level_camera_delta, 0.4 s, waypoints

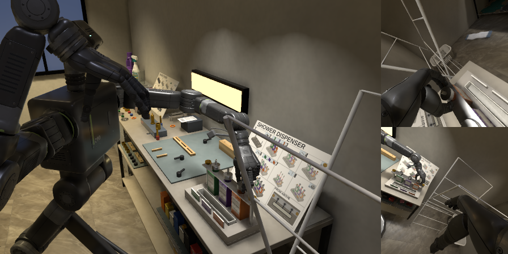R -158 188 550, 0 100 0, 97 0 24, 96, tips 15 -12 123, 21 106 124, 4 106 125, -13 107 122, -28 104 102. L 169 567 859, 1 100 1, -24 -1 97, 41, tips 15 -19 124, 24 -75 125, 7 -74 125, -10 -41 65, -22 -39 59. Base. Camera 736, -1 37 93, 100 2 0

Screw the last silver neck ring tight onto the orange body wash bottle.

R500500500500500500500t500500500 L500500498499427500501t500500500i500502500m500500500r500500500l500500500 B500500500
